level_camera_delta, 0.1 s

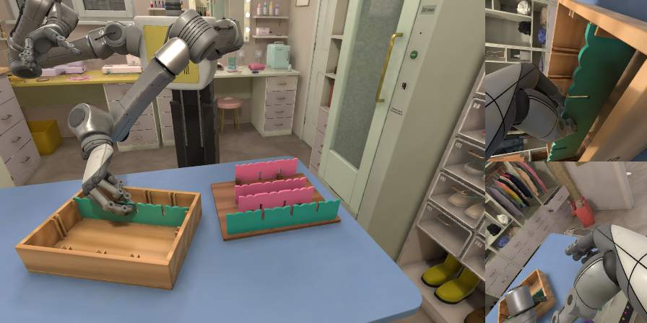R -548 109 819, 67 42 -61, -72 20 -66, 104, tips 9 -10 133, 25 112 135, 7 113 135, -11 113 131. L -262 392 482, 67 73 -12, 14 4 99, 1, tips 17 -42 134, 26 -58 136, 7 -59 135, -11 -47 60. Base. Camera 454, 1 49 87, 100 -1 0

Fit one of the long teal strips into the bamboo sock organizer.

R500500500 L501507500500500500499t498489497i498506497m500505498r500500500 B500500500
